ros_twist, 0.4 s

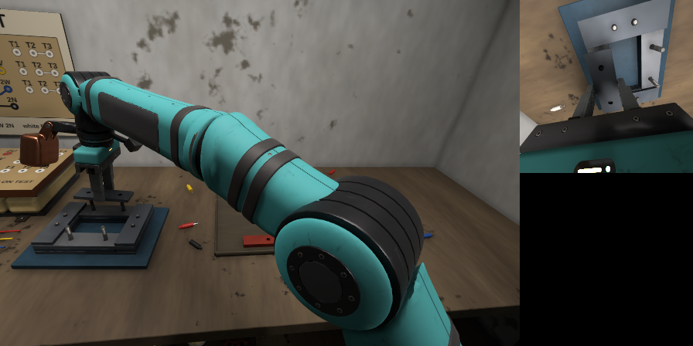R 545 802 96, -6 6 -100, -98 -17 5, 40. Camera 53 405 465, 87 6 -48, 11 -99 7

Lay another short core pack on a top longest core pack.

twist: {linear: {x: 0.002, y: -0.004, z: -0.028}, angular: {x: 0.00, y: 0.00, z: 0.00}}
gripper: {position: 0.030}
